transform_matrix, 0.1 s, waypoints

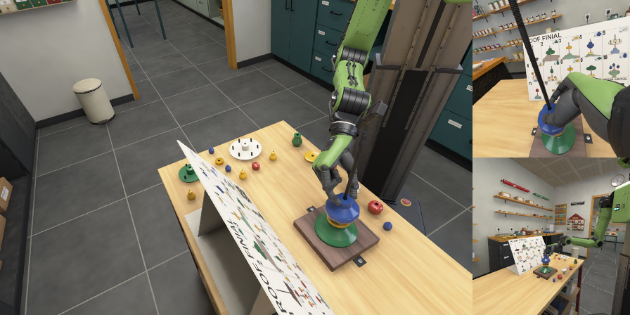R 551 -212 920, 53 45 -72, 64 -77 0, 15, tips 16 26 124, 16 67 125, 6 45 62, -10 43 56. Camera 975 -286 1403, -68 -28 -67, -31 95 -8
matrix: 0.550 0.643 0.533 0.551 0.458 -0.766 0.451 -0.212 0.698 -0.004 -0.716 0.920; gripper: 0.015; thumb: 0.016 0.026 0.124; index: 0.016 0.067 0.125; middle: 0.006 0.045 0.062; ring: -0.010 0.043 0.056

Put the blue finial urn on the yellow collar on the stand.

matrix: 0.552 0.642 0.532 0.550 0.458 -0.767 0.450 -0.212 0.697 -0.005 -0.717 0.915; gripper: 0.000; thumb: 0.018 0.048 0.118; index: 0.018 0.047 0.119; middle: 0.006 0.045 0.063; ring: -0.010 0.042 0.057
